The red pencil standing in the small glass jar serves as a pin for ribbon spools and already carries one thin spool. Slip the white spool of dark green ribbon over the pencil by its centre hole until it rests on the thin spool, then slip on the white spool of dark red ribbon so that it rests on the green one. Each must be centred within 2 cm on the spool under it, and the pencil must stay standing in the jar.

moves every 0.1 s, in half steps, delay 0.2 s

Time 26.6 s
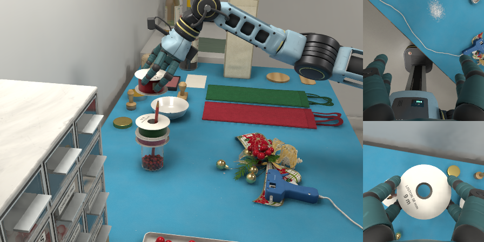C528 R484592485444583496494500600071t519457631i519545631m481537631r481465631e585578488 L600565374500600500439500579112t519566631i519434631m481434631r481566631e667545360

R517506437
R511508463
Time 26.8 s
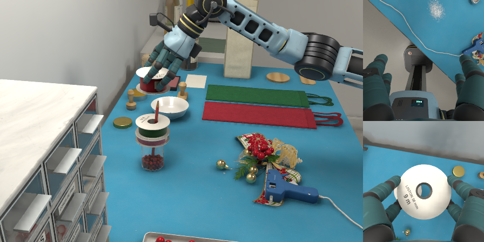C528 R486590477443582497494500600071t519457631i519545631m481537631r481465631e585579488 L600565374500600500439500579112t519566631i519434631m481434631r481566631e667545360

hold
hold
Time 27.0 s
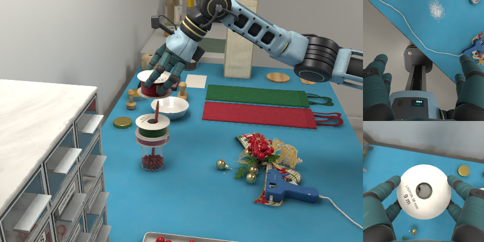C528 R487590472444582497494500600071t519457631i519545631m481537631r481465631e585580488 L600565374500600500439500579112t519566631i519434631m481434631r481566631e667545360

hold
hold
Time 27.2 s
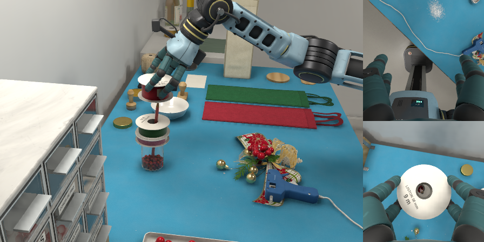C528 R487591471444583497494500600071t519457631i519545631m481537631r481465631e585580488 L600565374500600500439500579112t519566631i519434631m481434631r481566631e667545360

hold
hold
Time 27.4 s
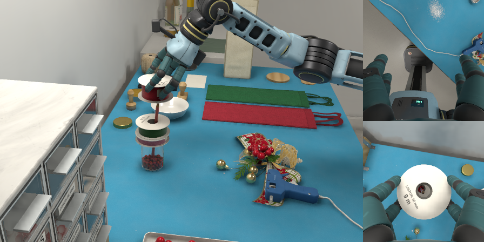C528 R487591471444583496494500600071t519457631i519545631m481537631r481465631e585580488 L600565374500600500439500579112t519566631i519434631m481434631r481566631e667545360

hold
hold
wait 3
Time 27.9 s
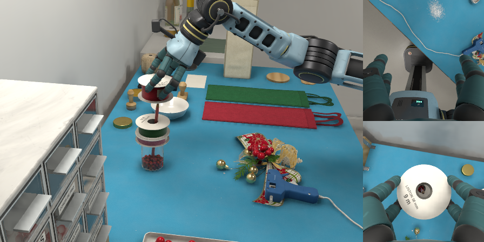C528 R487591471444583496494500600071t519457631i519545631m481537631r481465631e585580488 L600565374500600500439500579112t519566631i519434631m481434631r481566631e667545360

R506512496502500498500
R506530495
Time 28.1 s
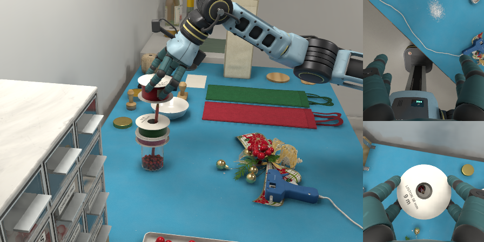C528 R487591471444583496494500600071t519457631i519545631m481537631r481465631e585580488 L600565374500600500439500579112t519566631i519434631m481434631r481566631e667545360

R505548492
R502558494500500498500
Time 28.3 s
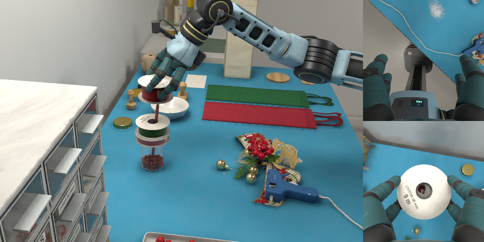C528 R488593470444583497493499600071t519457631i519545631m481537631r481465631e585581488 L600565374500600500439500579112t519566631i519434631m481434631r481566631e667545360

R500560496
R500556496
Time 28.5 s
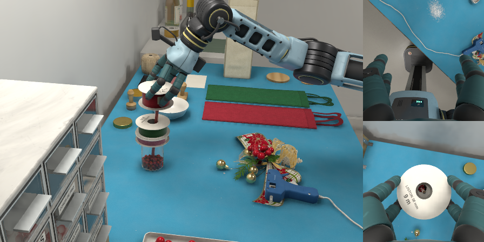C528 R487598470445583497494499600071t519457631i519545631m481537631r481465631e586583490 L600565374500600500439500579112t519566631i519434631m481434631r481566631e667545360

R502544498
R502530498
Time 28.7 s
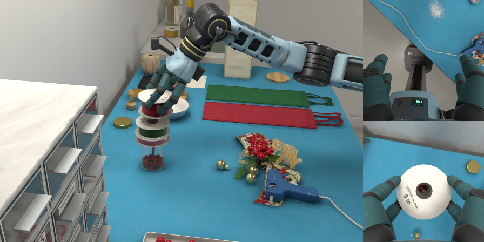C528 R487603469445583497494499600071t519457631i519545631m481537631r481465631e586585491 L600565374500600500439500579112t519566631i519434631m481434631r481566631e667545360

hold
hold
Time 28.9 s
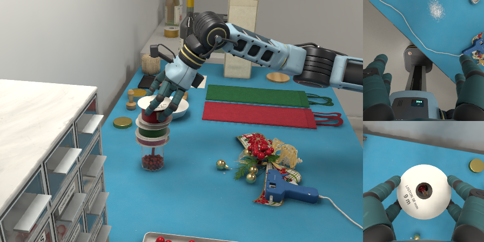C528 R487606469445583497494499600071t519457631i519545631m481537631r481465631e586586492 L600565374500600500439500579112t519566631i519434631m481434631r481566631e667545360

R504500500
hold
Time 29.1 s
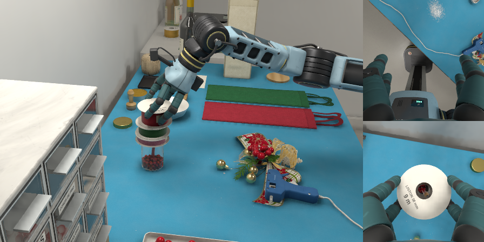C528 R487607469445584497493499600071t519457631i519545631m481537631r481465631e586587492 L600565374500600500439500579112t519566631i519434631m481434631r481566631e667545360

hold
hold
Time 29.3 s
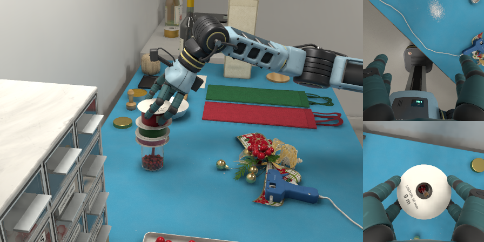C528 R487607469445584497493499600071t519457631i519545631m481537631r481465631e586587492 L600565374500600500439500579112t519566631i519434631m481434631r481566631e667545360

hold
hold
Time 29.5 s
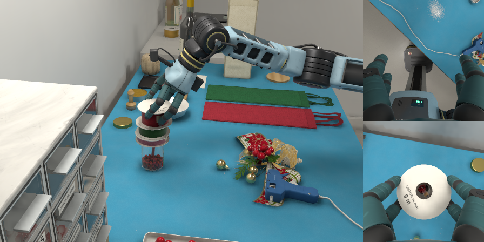C528 R487607469445584497493499600071t519457631i519545631m481537631r481465631e587587492 L600565374500600500439500579112t519566631i519434631m481434631r481566631e667545360

hold
hold
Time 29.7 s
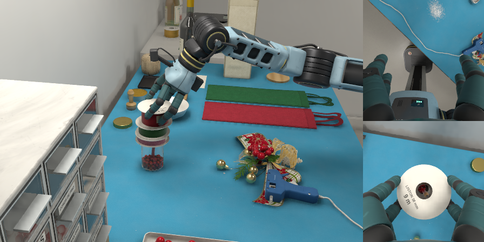C528 R487607469445584497493499600071t519457631i519545631m481537631r481465631e587587492 L600565374500600500439500579112t519566631i519434631m481434631r481566631e667545360

hold
hold
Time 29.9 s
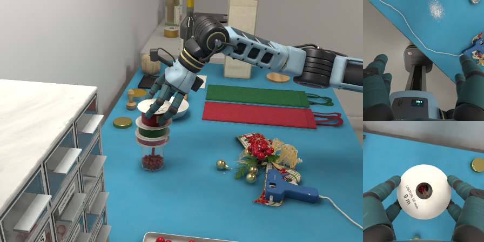C528 R487607469445584497493499600071t519457631i519545631m481537631r481465631e587587492 L600565374500600500439500579112t519566631i519434631m481434631r481566631e667545360

hold
hold
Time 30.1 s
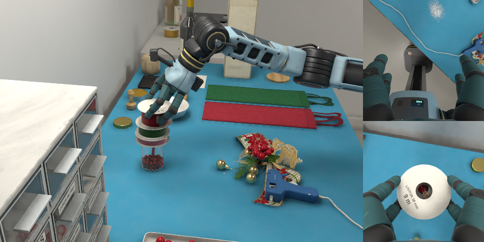C528 R487607469445584497493499600071t519457631i519545631m481537631r481465631e587587492 L600565374500600500439500579112t519566631i519434631m481434631r481566631e667545360

hold
hold
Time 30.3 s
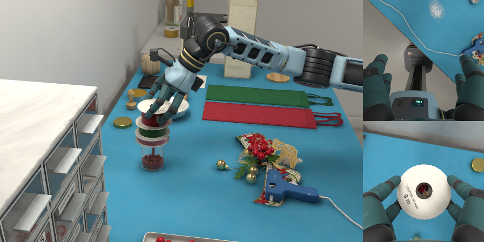C528 R487607469445584497493499600071t519457631i519545631m481537631r481465631e587587492 L600565374500600500439500579112t519566631i519434631m481434631r481566631e667545360

hold
hold
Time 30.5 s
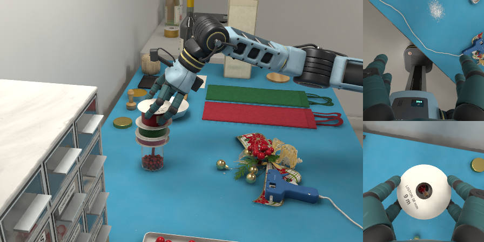C528 R487607469445584497493499600071t519457631i519545631m481537631r481465631e587587492 L600565374500600500439500579112t519566631i519434631m481434631r481566631e667545360

hold
Rt500507500i500489500m500495500r500505500
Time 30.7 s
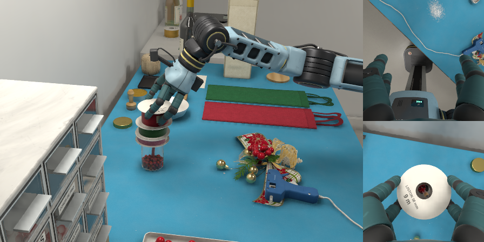C528 R487607469445584497493499600071t519457631i519545631m481537631r481465631e587587492 L600565374500600500439500579112t519566631i519434631m481434631r481566631e667545360

Rt500501500i500498500m500499500r500501500
Rt500498500i500502500m500502500r500498500
